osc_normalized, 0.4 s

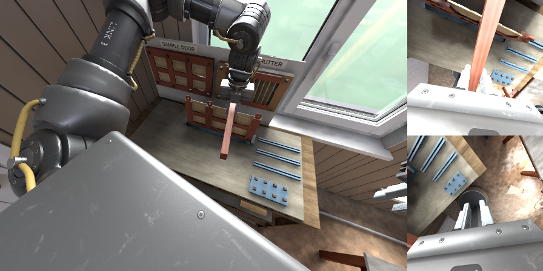R 381 -259 390, 0 -1 -100, -29 -96 1, 22. L 506 175 318, -1 0 -100, 35 -94 0, 22. Base. Head 34 54. Camera 111 42 708, 48 33 -81, 56 -83 0

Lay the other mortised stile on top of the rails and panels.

[0.000, 0.000, 0.000, 0.000, 0.000, 0.000, 0.60, 0.101, 0.100, 0.080, -0.002, 0.002, 0.375, 1.00, 0.000, 0.000, 0.000, 0.000, 0.000]
